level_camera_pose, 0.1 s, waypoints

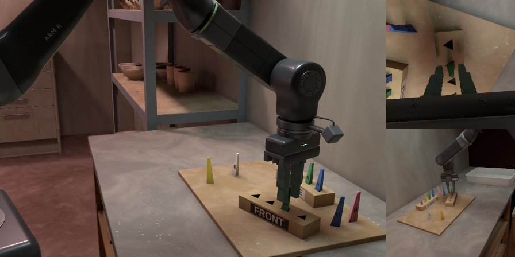R 188 350 753, -2 100 -1, -78 -2 -63, 26. Base. Camera 427, 0 28 96, 100 0 0
R547587438498600499422498437026 B500500500

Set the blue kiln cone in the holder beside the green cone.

R549579438497600498422496437026
